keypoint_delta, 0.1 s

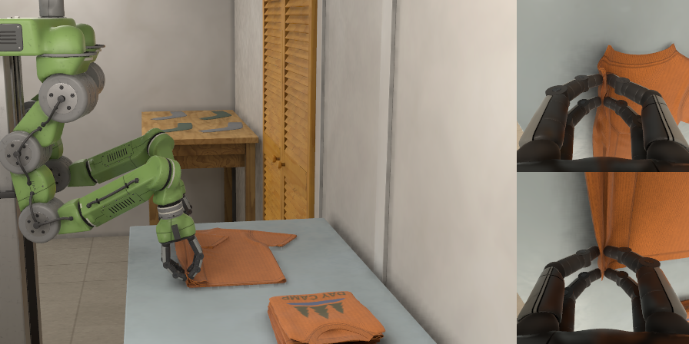R -174 613 1707, 21 98 3, 97 -21 15, 3, tips 18 -10 145, 18 9 145, -18 9 145, -18 -9 145. L -237 612 2111, 21 98 3, 97 -21 15, 1, tips 19 10 145, 18 -7 143, -18 -8 144, -18 8 144. Base. Camera 1425, 0 21 98, 100 0 0

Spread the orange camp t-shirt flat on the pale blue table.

R501500500492502498518495502t500494501i500508502m500508502r500492502 L501500500499500501508499502t500502500i500497501m500498500r500502500
